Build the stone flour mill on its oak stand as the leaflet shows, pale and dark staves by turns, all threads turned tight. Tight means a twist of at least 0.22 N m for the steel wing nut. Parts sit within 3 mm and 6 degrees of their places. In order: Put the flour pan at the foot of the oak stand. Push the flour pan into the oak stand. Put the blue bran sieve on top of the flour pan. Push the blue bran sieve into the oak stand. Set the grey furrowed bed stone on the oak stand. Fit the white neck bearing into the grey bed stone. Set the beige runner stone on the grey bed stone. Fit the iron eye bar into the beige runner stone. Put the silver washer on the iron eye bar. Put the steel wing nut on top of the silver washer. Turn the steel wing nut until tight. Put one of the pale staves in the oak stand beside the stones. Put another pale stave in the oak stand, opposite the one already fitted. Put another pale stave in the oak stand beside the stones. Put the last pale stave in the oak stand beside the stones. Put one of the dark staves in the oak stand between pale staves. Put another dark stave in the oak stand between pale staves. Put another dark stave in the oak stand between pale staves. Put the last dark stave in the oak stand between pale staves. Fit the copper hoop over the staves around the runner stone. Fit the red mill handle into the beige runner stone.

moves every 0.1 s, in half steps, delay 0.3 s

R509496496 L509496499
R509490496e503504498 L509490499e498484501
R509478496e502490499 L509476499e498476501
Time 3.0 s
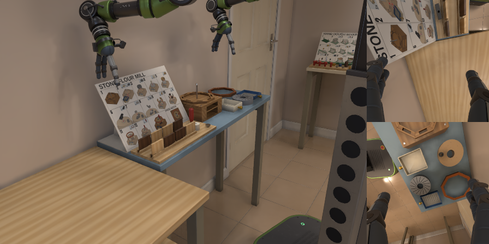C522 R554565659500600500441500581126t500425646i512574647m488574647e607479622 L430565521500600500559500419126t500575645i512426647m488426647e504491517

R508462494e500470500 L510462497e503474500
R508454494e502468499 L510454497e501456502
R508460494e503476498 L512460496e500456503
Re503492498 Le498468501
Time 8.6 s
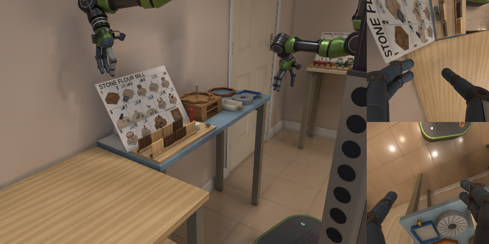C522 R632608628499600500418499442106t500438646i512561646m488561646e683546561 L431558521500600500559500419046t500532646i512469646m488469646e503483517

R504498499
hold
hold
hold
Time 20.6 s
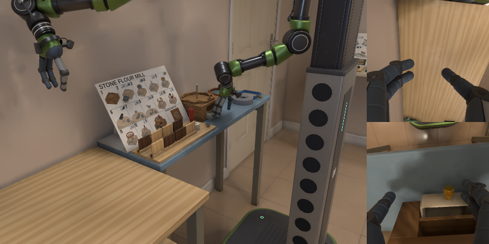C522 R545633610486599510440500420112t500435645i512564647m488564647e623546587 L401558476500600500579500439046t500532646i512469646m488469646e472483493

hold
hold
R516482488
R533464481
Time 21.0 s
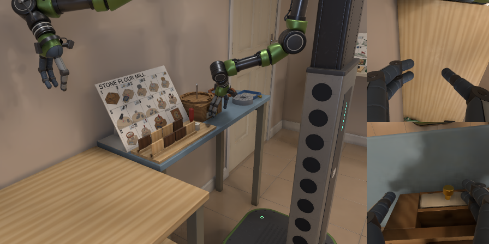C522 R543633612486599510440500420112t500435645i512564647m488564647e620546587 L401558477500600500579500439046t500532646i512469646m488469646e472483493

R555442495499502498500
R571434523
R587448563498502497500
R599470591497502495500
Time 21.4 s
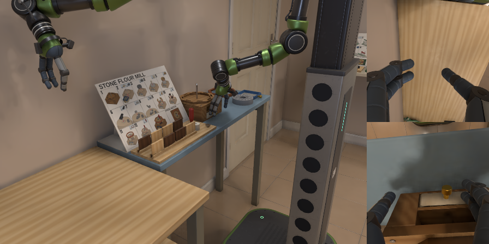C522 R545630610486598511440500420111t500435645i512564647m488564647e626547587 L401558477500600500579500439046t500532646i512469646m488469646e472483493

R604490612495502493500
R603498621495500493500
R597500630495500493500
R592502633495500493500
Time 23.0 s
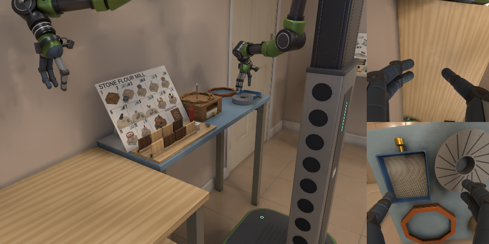C522 R590623689499600500438499422111t500435645i512564647m488564647e619545604 L401558477500600500579500439046t500532646i512469646m488469646e472483493

hold
R503500500
hold
hold
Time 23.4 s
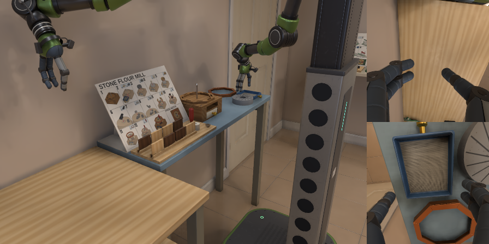C522 R591628697500600500438500422111t500435645i512564647m488564647e617543609 L401558477500600500579500439046t500532646i512469646m488469646e472483493

hold
R500518500
R500536500
R500548500
R500548500500502500500
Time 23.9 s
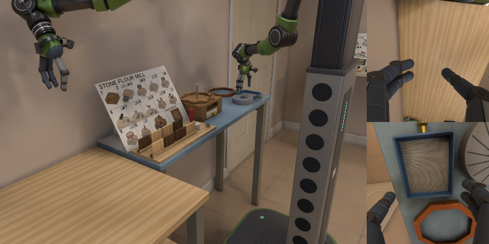C522 R591628697500600500438500422111t500435645i512564647m488564647e617543610 L401558477500600500579500439046t500532646i512469646m488469646e472483493

R502534499
hold
R504506499500500500500
Rt500505500i500496500m500496500
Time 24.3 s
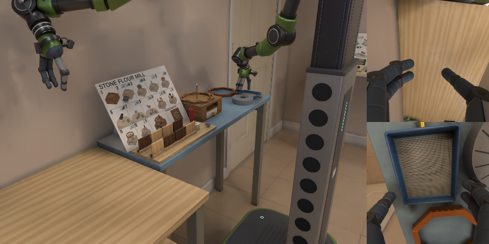C522 R591635697500600500438500422111t500435645i512564647m488564647e615542613 L401558477500600500579500439046t500532646i512469646m488469646e472483493

Rt500506500i500495500m500495500
R502498499t500506500i500495500m500495500
Rt500506500i500495500m500495500
Rt500506500i500495500m500495500
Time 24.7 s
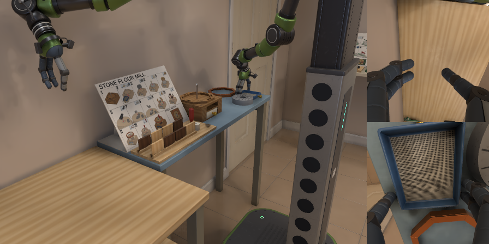C522 R591636697500600500437500422107t500438645i512562647m488562647e615542614 L401558477500600500579500439046t500532646i512469646m488469646e472483493

Rt500501500i500495500m500499500
Rt500512501i500491501m500491501
Rt500525500i500482501m500481501
Rt500536497i500474500m500473500
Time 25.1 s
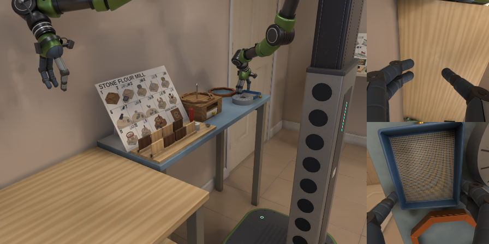C522 R591636697500600500437500422097t500443645i512557646m488557646e615542614 L401558477500600500579500439046t500532646i512469646m488469646e472483493

Ri500473500
R504500502t500535496i500471499m500471499
R507500507
R512500514
R517500517
R517498517
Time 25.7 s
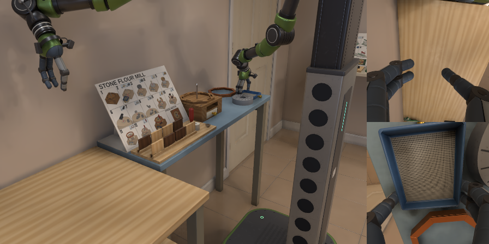C522 R591636697500600500437500422094t500446645i512557646m488557646e615542614 L401558477500600500579500439046t500532646i512469646m488469646e472483493

R512498514
Rt500526499i500478501m500478501
R504500502t500509501i500493501m500492501
R503502500t500499500i500501500m500501500
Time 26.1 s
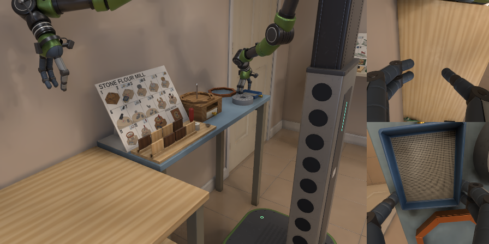C522 R593636699500600500437500422094t500446645i512557646m488557646e615541616 L401558477500600500579500439046t500532646i512469646m488469646e472483493

Rt500498500i500502500m500502500
R506500498t500497500i500503500m500503500
R516498488t500497500i500504500m500504500
R533498477t500491500i500506500m500507500
R544498466t500493500i500503500m500504500
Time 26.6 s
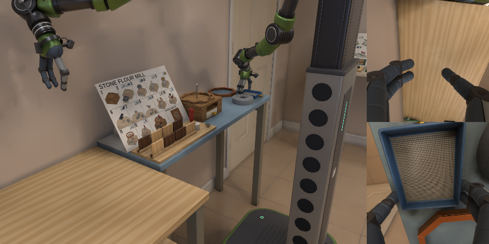C522 R593636700500600500437500422099t500443645i512560646m488560646e615541616 L401558477500600500579500439046t500532646i512469646m488469646e472483493

R551498461m500501500
R549498462
R543500467m500499500
R530500476
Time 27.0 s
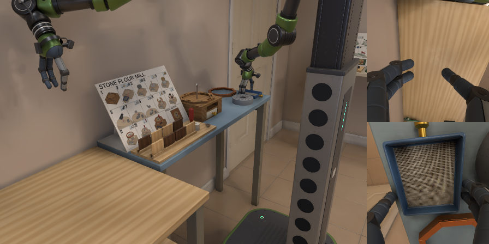C522 R598636696500600500437500422112t500435645i512564646m488565646e619543609 L401558477500600500579500439046t500532646i512469646m488469646e472483493

hold
hold
hold
hold
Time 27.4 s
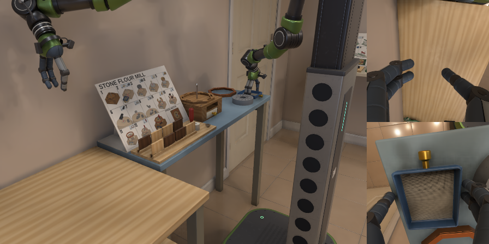C522 R604636691500600500437500422112t500435645i512564646m488564646e622545603 L401558476500600500579500439046t500532646i512469646m488469646e472483493

R503500500
Rt500506500i500494500m500495500
hold
Rt500506500i500494500m500495500
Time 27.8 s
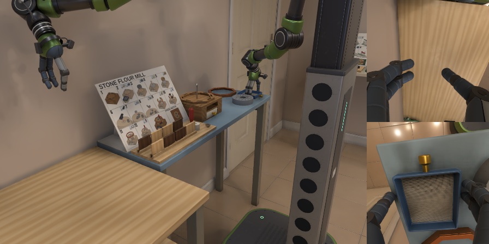C522 R605636691500600500437500422112t500435645i512564646m488564646e622545603 L401558477500600500579500439046t500532646i512469646m488469646e472483493

Rt500506500i500494500m500495500
R502484499t500506500i500494500m500495500
R502460499t500502500i500499500m500494500
R497440482t500508501i500494501m500495501
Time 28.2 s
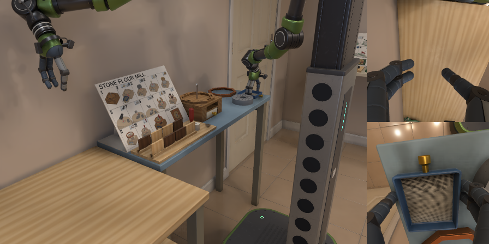C522 R605636691500600500437500422099t500442645i512558646m488558646e622545603 L401558477500600500579500439046t500532646i512469646m488469646e472483493

R492436454t500521501i500484501m500486501
R485446417t500534498i500474500m500476500
R478460390t500536497i500472500m500473500
R474472374498498501500t500536496i500470499m500471499
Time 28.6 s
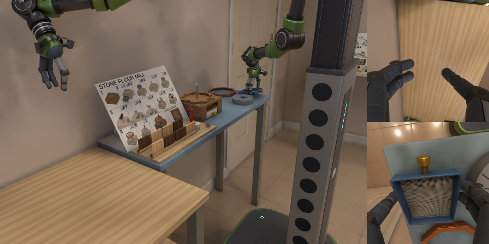C522 R604629688500600500437500422096t500443645i512557646m488557646e624546598 L401558477500600500579500439046t500532646i512469646m488469646e472483493

R472480368
R469484367
R468486368
R462488370
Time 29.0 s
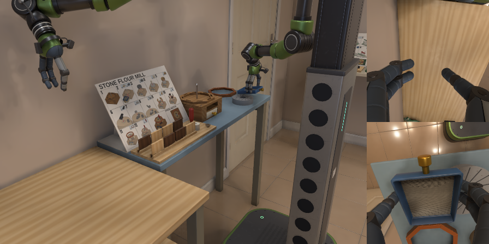C522 R600623669500600500438500422094t500445645i512557646m488557646e630546583 L401558476500600500579500439046t500532646i512469646m488469646e472483493

R457492371
R451494373
R448498375
R442500377
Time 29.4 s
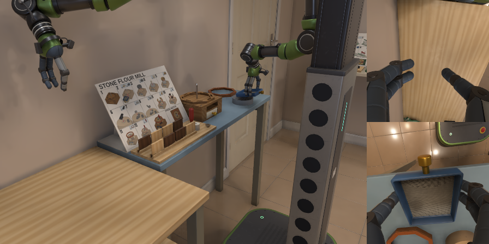C522 R593621648500600500438500422094t500445645i512557646m488557646e641545574 L401558477500600500579500439046t500532646i512469646m488469646e472483493

R434500380498498501500
R429500383
R423500385
R418500389
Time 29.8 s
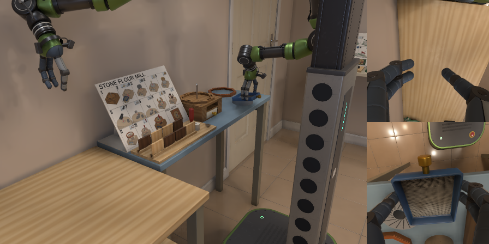C522 R584621628500600501438501421094t500445645i512557646m488557646e649544577 L401558477500600500579500439046t500532646i512469646m488469646e472483493

R412500391
R412502393
R410500397
R416506413
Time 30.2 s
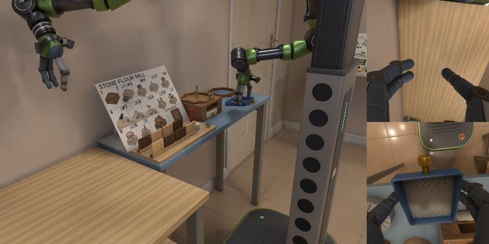C522 R571621609500600501439501421094t500445645i512557646m488557646e644545585 L401558477500600500579500439046t500532646i512469646m488469646e472483493

R427516442
R448520471
R470514489
R489506498
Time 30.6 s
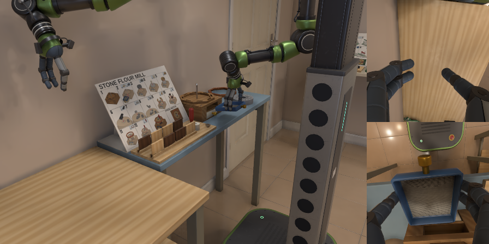C522 R557622595500600501439501421094t500445645i512557646m488557646e631547587 L401558477500600500579500439046t500532646i512469646m488469646e472483493

R500502500500498500500
hold
hold
R501498502505500511500
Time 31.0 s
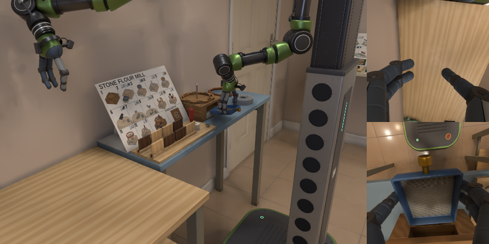C522 R553624593500600500439500421094t500445645i512557646m488557646e626547587 L401558477500600500579500439046t500532646i512469646m488469646e472483493

R501498502512500521500
R504500502517500527500
R506500501517500527500
hold
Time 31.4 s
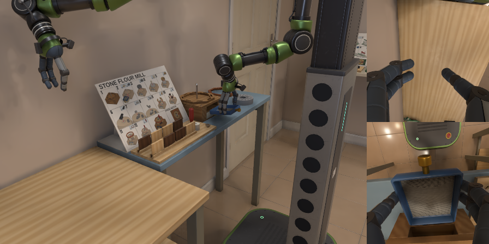C522 R553624594496600502439500421094t500445645i512557646m488557646e628547587 L401558477500600500579500439046t500532646i512469646m488469646e472483493

R504500502505502511500
hold
R503500500501500502500
hold
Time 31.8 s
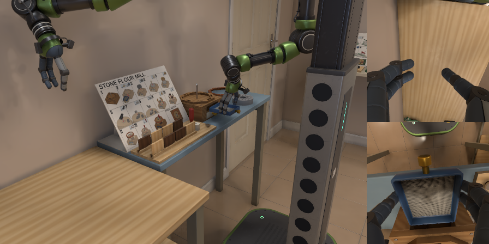C522 R553624594484598510439498421094t500445645i512557646m488557646e634546588 L401558477500600500579500439046t500532646i512469646m488469646e472483493

hold
R496496505502500499500
R490496510500500497500
R482496516
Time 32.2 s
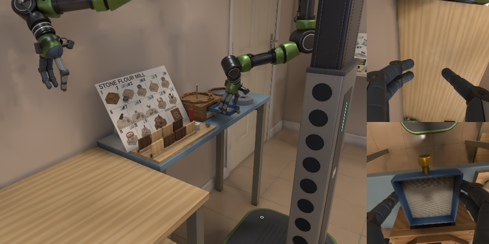C522 R553624594484598510439498421094t500445645i512557646m488557646e634546588 L401558477500600500579500439046t500532646i512469646m488469646e472483493

R478498518
R472498522
R467498526
R465498530
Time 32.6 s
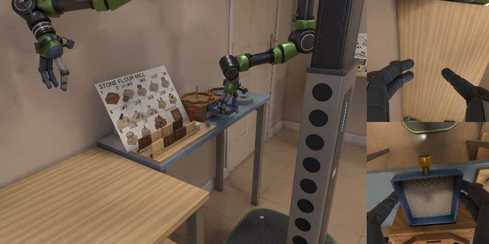C522 R551624596485598510439499421094t500445645i512557646m488557646e631547587 L401558477500600500579500439046t500532646i512469646m488469646e472483493

R462498532
R463498531
R465498530
R475498520
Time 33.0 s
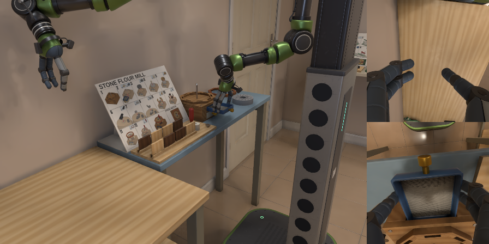C522 R545624600485598510439499421094t500445645i512557646m488557646e626547587 L401558477500600500579500439046t500532646i512469646m488469646e472483493

hold
hold
R503498500
hold
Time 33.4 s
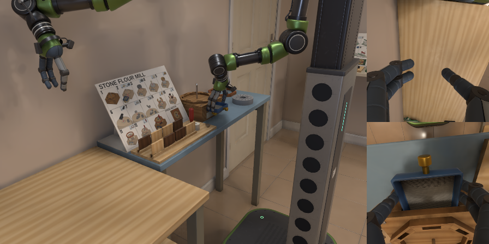C522 R539624604485598510439499421094t500445645i512557646m488557646e621546587 L401558477500600500579500439046t500532646i512469646m488469646e472483493

hold
R503500500t500518500i500485501m500485501
R504502499t500501500i500500501m500500501
R508500497t500499500i500502500m500502500
R515498490t500498500i500502500m500502500
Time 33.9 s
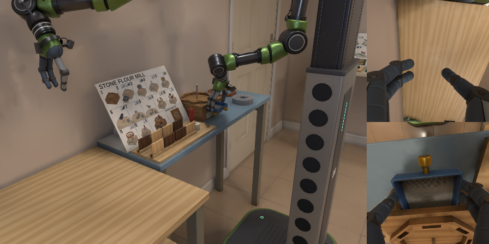C522 R539624604485598510439499421094t500445645i512557646m488557646e621546587 L401558477500600500579500439046t500532646i512469646m488469646e472483493

R541496471t500497500i500503500m500503500
R565498454t500491500i500507500m500507500
R579502446i500505500m500506500
R577506453502500499500i500502500m500502500
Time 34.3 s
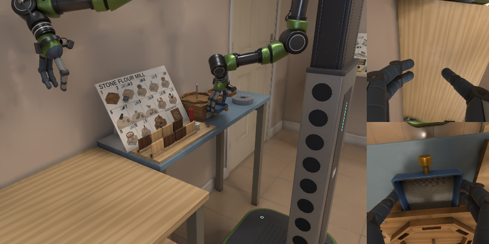C522 R541624603485598510439499421101t500442645i512560646m488560647e623546587 L401558477500600500579500439046t500532646i512469646m488469646e472483493

R570506487500500497500m500499500
R558504523t500500501
R529502544
R495500548
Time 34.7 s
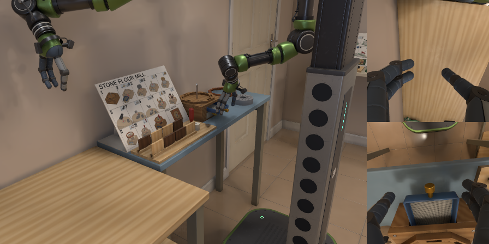C522 R553624595485598511439500421113t500434645i512565646m488565647e633546588 L401558476500600500579500439046t500532646i512469646m488469646e472483493

R465498547
R449498546
R444498545
R447500543
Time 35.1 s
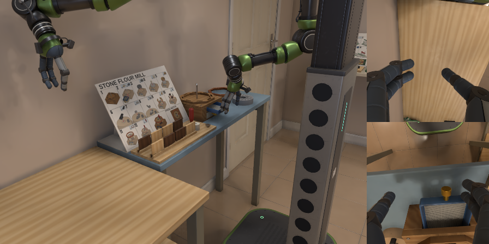C522 R555625602486599510439500421113t500434646i512564646m488564647e635546587 L401558477500600500579500439046t500532646i512469646m488469646e472483493

R456498539
R466498532
R481498518
R491498509
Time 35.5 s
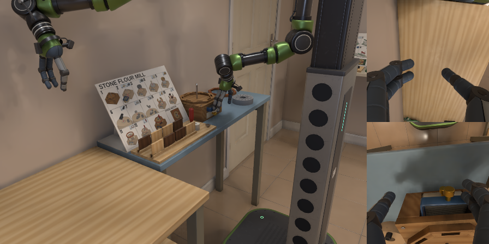C522 R546625609486599511439500421112t500435646i512564646m488564647e626547587 L401558476500600500579500439046t500532646i512469646m488469646e472483493

hold
hold
R516484488
R533468481500502500500t500496500i500504500m500504500
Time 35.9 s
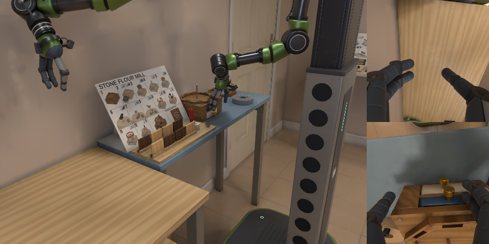C522 R543625612486599511439500421112t500435646i512564646m488564647e623546587 L401558477500600500579500439046t500532646i512469646m488469646e472483493

R547444494499508498500t500490500i500510500m500510500
R555432522496516498500
R564442562493530497500
R574466597490540497500
R581488617489548495500
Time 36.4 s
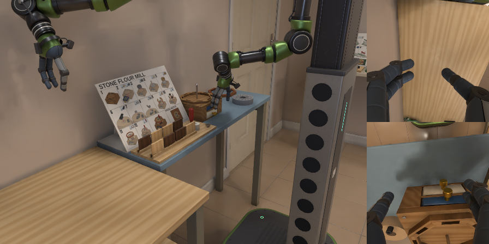C522 R548619610487599511438500422126t500427646i512572646m488572646e630547587 L401558477500600500579500439046t500532646i512469646m488469646e472483493

R582498626488550494500
R583500627488552494500
R584500629490552493500
R584504629493552493500
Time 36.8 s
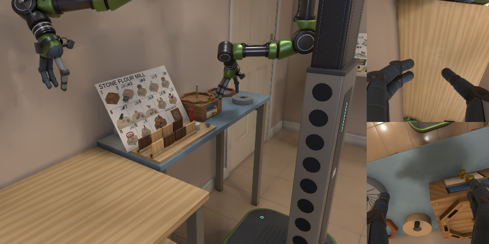C522 R559613625491599508422497437126t500424646i512575646m488574646e633546585 L401558477500600500579500439046t500532646i512469646m488469646e472483493

R583514627493552493500
R577534619494548492500
R571554607494544492500
R552564576497530492500
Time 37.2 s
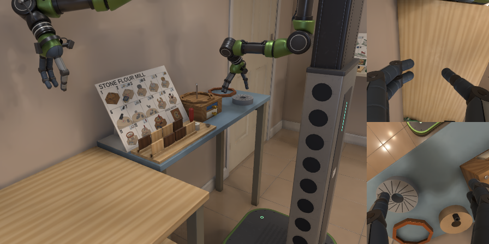C522 R572614646496600503407497462126t500424646i512575646m488574646e627547588 L401558477500600500579500439046t500532646i512469646m488469646e472483493

R532564546499518496500
R515546521500508497500
R507524507
hold
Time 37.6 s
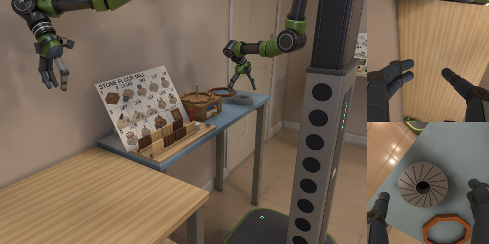C522 R582622662500600500401500484126t500424646i512575646m488574646e620546596 L401558477500600500579500439046t500532646i512469646m488469646e472483493

hold
hold
hold
R501516502
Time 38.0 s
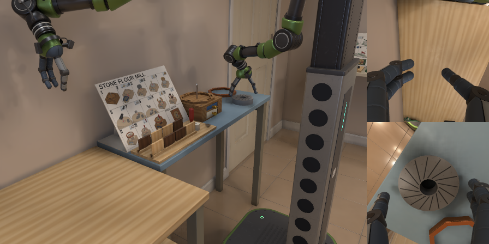C522 R583626663501600500401501487126t500424646i512575646m488574646e619546597 L401558476500600500579500439046t500532646i512469646m488469646e472483493

R501530502500500503500
R501540502
R503538500
R503526500
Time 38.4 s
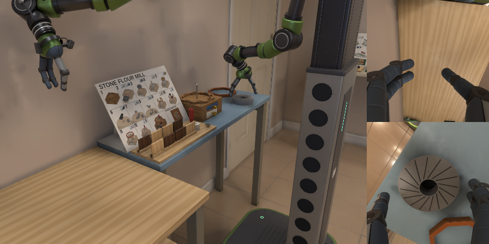C522 R583628663501600500401501487126t500424646i512575646m488574646e619545598 L401558477500600500579500439046t500532646i512469646m488469646e472483493

R503514500
hold
Rt500505500i500495500m500495500
Ri500494500
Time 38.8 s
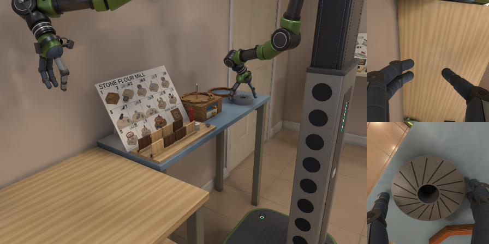C522 R583633663500600500401500487126t500424646i512575646m488574646e618545599 L401558477500600500579500439046t500532646i512469646m488469646e472483493

Ri500495500m500495500
Rt500504500i500495500m500496500
Rt500504500i500495500m500495500
Rt500504500i500495500m500496500
Rt500499500i500501500m500496500
Rt500514503i500489502m500490502
Rt500531503i500476503m500478503
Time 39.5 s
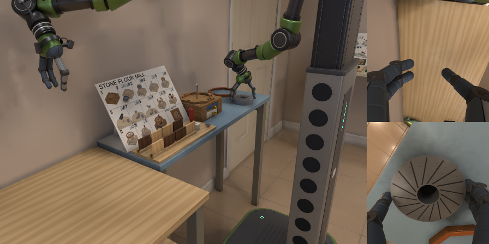C522 R583634664500600500401500487115t500433646i512565647m488564647e618545600 L401558477500600500579500439046t500532646i512469646m488469646e472483493

Rt500545500i500465502m500467502
Rm500467502
Rt500542499i500463501m500464501
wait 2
R502494499
R498472497
R490446493500496500500
R468416483500488500500
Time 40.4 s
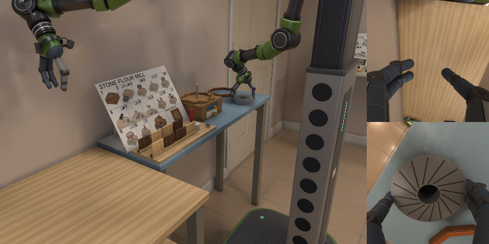C522 R583634663499600500401499487111t500436646i512565647m488564647e618545599 L401558477500600500579500439046t500532646i512469646m488469646e472483493

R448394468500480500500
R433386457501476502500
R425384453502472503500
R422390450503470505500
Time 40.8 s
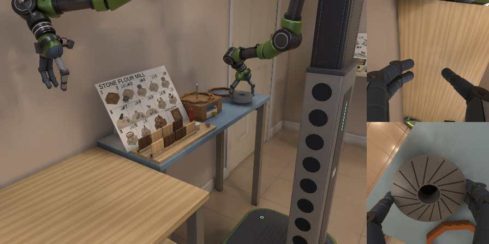C522 R580626662500600500401500483110t500437646i512565647m488563647e619546596 L401558477500600500579500439046t500532646i512469646m488469646e472483493

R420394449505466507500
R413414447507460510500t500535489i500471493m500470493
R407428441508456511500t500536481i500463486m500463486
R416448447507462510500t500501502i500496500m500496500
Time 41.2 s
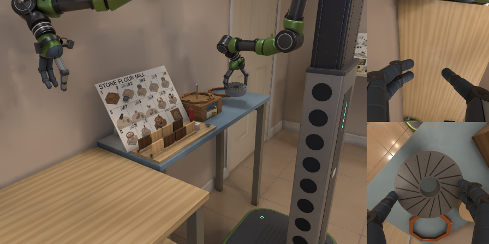C522 R568607654498600502405499468053t500467647i512537648m488538649e620546593 L401558476500600500579500439046t500532646i512469646m488469646e472483493

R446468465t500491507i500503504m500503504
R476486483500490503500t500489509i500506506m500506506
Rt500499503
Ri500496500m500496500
